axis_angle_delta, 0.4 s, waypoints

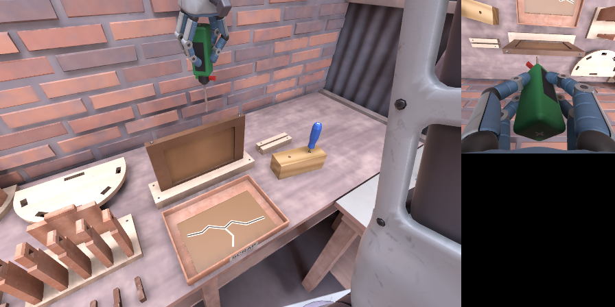R 822 130 429, 19 9 -98, -39 92 1, 22, tips 19 -19 146, 18 20 146, -18 17 146, -18 -17 145. Base. Head -12 41. Camera 289 173 581, 74 -16 -66, -21 -98 0

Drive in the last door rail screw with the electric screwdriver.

position: 2.8 -8.6 -0.6; rotation: -0.12 0.04 -0.99 2.7; gripper: 0.8; thumb: 0.0 2.6 -1.3; index: 0.2 -4.0 -2.5; middle: 0.2 -3.6 -2.0; ring: 0.2 3.3 -1.7
base: 0.0 0.0 0.0
head: 0.2 0.0
